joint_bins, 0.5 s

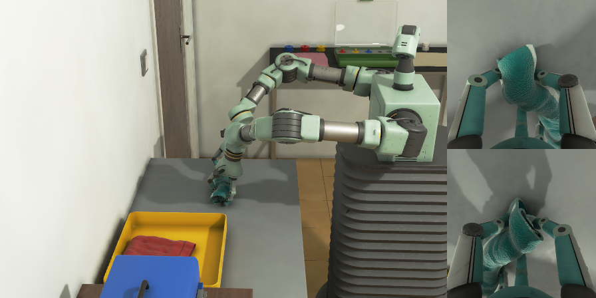R joints 101 15 -124 78 -103 65 44, 624 -94 825, 24 0 -97, -97 -2 -24, 38, tips 0 -31 147, 21 12 147, -22 13 147. L joints 101 11 -124 77 -102 65 48, 622 72 825, 24 1 -97, 97 2 24, 42, tips 0 29 147, 25 -14 147, -26 -15 147. Torso joints 300. Base. Camera 445 1838 1891, 9 -89 -45, -100 -8 -2

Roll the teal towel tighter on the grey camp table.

127 126 129 120 137 135 115 174 128 116 127 141 136 127 115 136 127 126 127 131 120 138 135 113 185 128 142 127 146 118 126 117 121 127 128 128 128 128
